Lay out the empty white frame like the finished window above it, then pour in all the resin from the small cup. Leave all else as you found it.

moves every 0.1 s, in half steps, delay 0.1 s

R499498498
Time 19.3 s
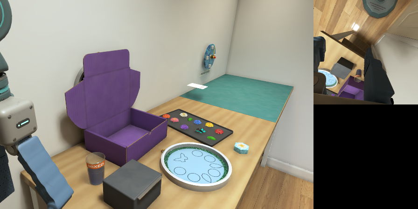C521 R446562312500600500404500527090e417437244

B500498501
B501494503
B502487507
B502480510
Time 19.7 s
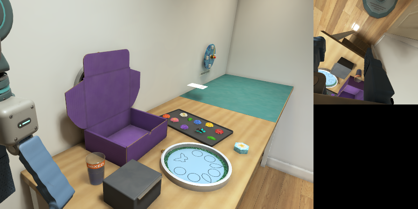C521 R447562312500600500404500527090e418437244

B503473513
B504467516
B505461520
B505456522
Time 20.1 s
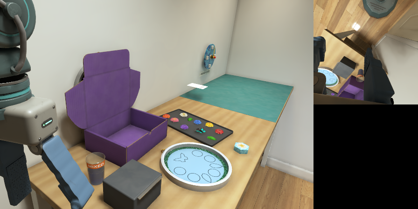C521 R454562312500600500403500522090e427437243

B506451525
B507446527
B508441530
B508437531
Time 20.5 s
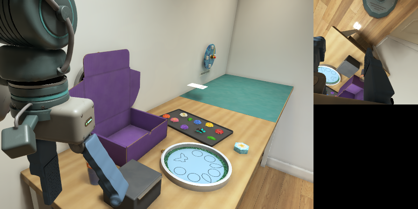C521 R466562313500600500401500515090e443437242

B509434533
B509431535
B509429536
B510427536
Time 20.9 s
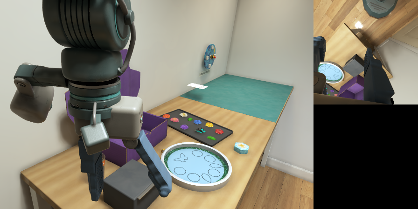C521 R483562316500600500400500505090e466437243

B510426537
B510426538
B510426538
B510427537
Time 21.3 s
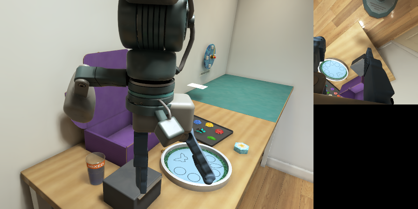C521 R500562321500600500400500494090e491437247

B510428536
B510430535
B509433533
B508437532
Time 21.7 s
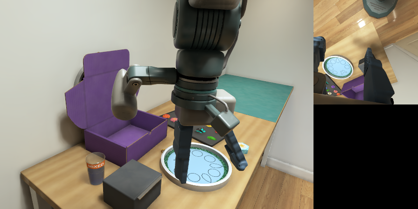C521 R517562327500600500401500483090e516437253

B508440530
B508444528
B507449526
B506454524
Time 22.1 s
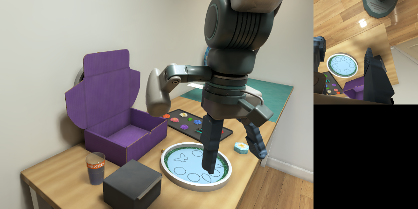C521 R530562334500600500403500475090e536437260

B505459521
B504465517
B503471514
B502478511
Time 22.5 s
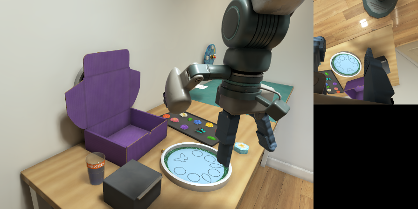C521 R538562339500600500405500469090e549437266

B502484508
B501491505
B501496502
B502496502
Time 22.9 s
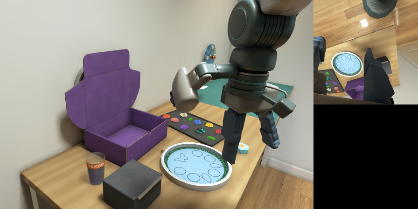C521 R540562341500600500406500467090e554437269

B505490505
B509483509
B512476513
B516470516
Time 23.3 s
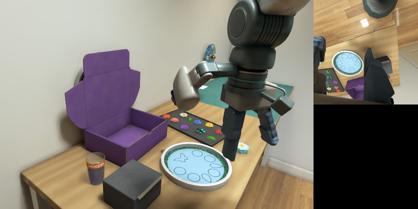C521 R542562345500600500406500466090e557437272

B519464519
B522459522
B524454525
B526450527
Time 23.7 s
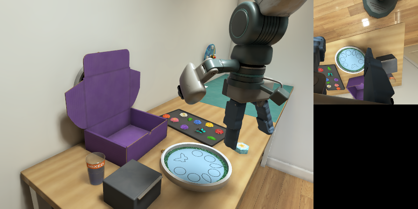C521 R546562356500600500408500460090e565437284

B528446528
B531443530
B533440532
B534437534
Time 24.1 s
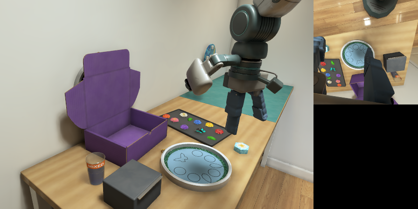C521 R552562374500600500412500452090e576437302

B534436534
B535435535
B535435535
B535435535
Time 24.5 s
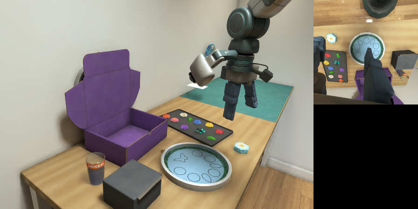C521 R557562394500600500418500443090e588437326

B535436534
B534437533
B532440532
B530443531
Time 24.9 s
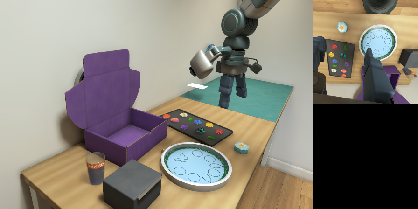C521 R559562416500600500424500436090e597437351

B529446529
B527450526
B524455524
B521460522
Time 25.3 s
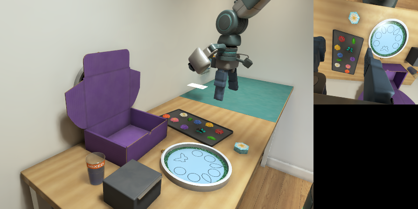C521 R560562433500600500429500429090e603437372

B518465519
B515470515
B512476512
B509483509
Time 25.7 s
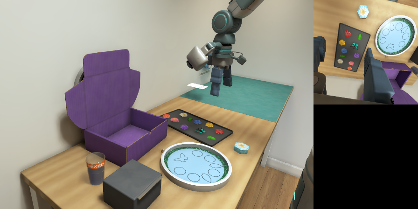C521 R559562444500600500433500426090e606437387

B506489506
hold
hold
hold
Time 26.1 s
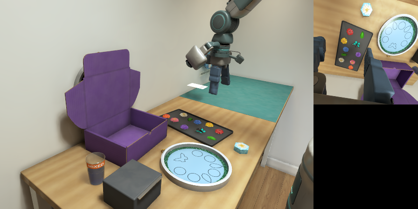C521 R559562447500600500434500425090e607437392

hold
hold
E502500
E518504
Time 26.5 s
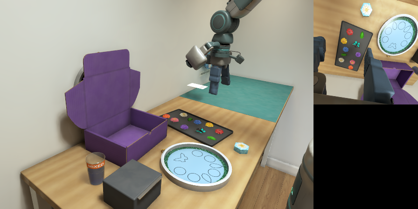C521 R559562447500600500434500425090e607437392

E548511
E582519
E608525
E619528
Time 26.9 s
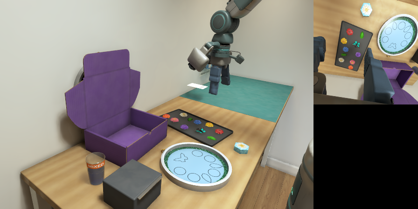C521 R559562447500600500434500425090e607437392

E611526
E584520
hold
hold
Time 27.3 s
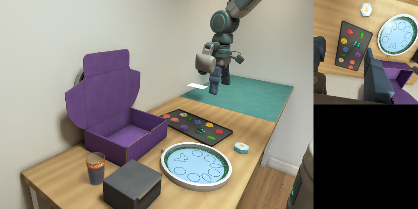C521 R559562447500600500434500425090e607437392

hold
hold
hold
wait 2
R488488495503492497500
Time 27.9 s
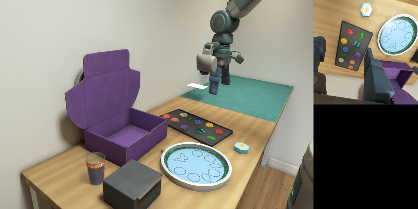C521 R559562447500600500434500425090e607437392

R468478491507482496460
R439462487513466494460
R414448484517450492460
R396438481520442491460
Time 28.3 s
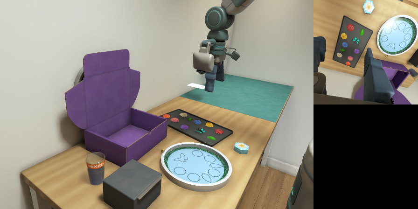C521 R552558446503600505445506417084e605437389

R388438480525438491471
R386440478526436494500
R385442479526436497500
R382446480527436502500
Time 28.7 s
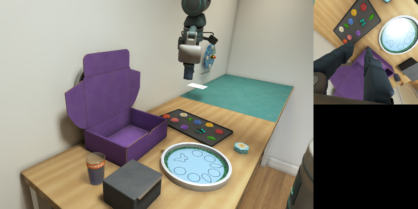C521 R528545442503597523487524404032e598437382

R382450480526436506500
R381452480525436509500
R380456479524436512500
R379460476523436514500
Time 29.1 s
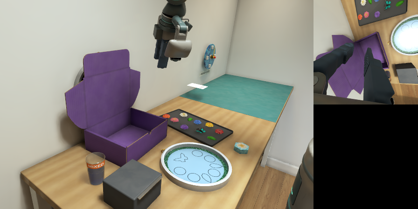C521 R503534437486591539530542414032e592438376

R380464476521436517500
R392468480517440518500
R408474483514448517500
R435480488511464514500
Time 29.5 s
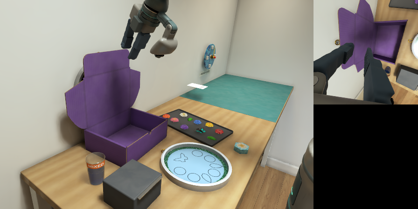C521 R477527432459582539559557443032e588441375

R462486492506478511500
R485492496502490506500
R496496501502496503500
R501498502501498502500
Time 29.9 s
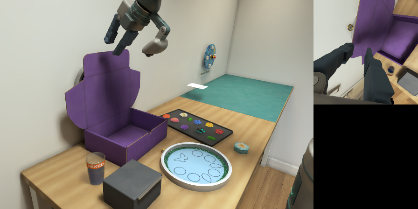C521 R467525430447577535565564458032e585442376

R503498501
hold
hold
hold
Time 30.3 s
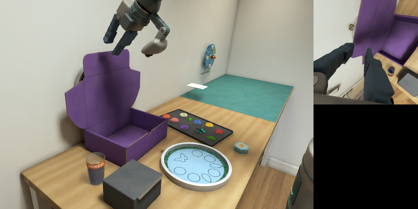C521 R466525430446577535565564459032e585442376

hold
hold
R507496500
R507494500
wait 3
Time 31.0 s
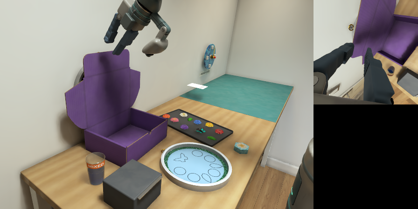C521 R467524430446577535565564459032e586442376

R494500506
R484502512
R472506523
R462506526
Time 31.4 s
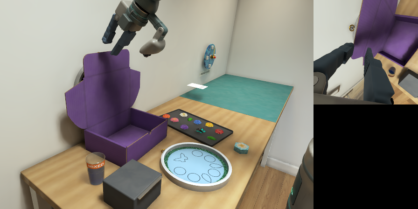C521 R464525432446577535565564459032e584443377

R459508529
R461510528
R469512522
R479518516
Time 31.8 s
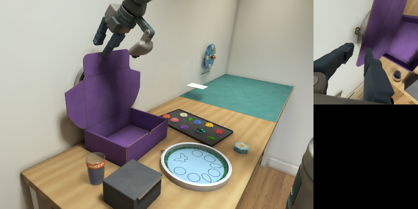C521 R455528437446577534565564459032e576450381

R491522508
R501526502
R508526497500498500500
R513524494
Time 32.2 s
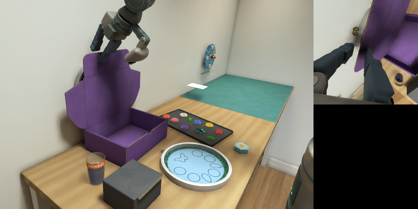C521 R453533439446577535565564459032e572454382

R530518484497500495500
R546508471495502492500
R559504463493502488500
R564508462493502485500
